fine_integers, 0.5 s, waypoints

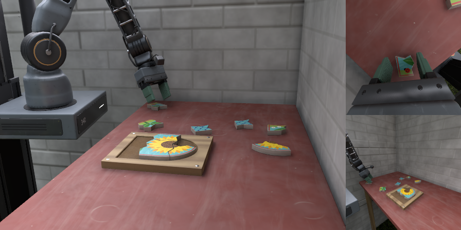R 380 144 907, 36 -32 -87, -67 -74 -1, 58. Camera 563 -967 1176, -12 95 -29, 99 11 -3
38013,14354,90661,26885,-10410,7026,5843

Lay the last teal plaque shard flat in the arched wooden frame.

38070,14307,88781,26896,-10389,7027,1843
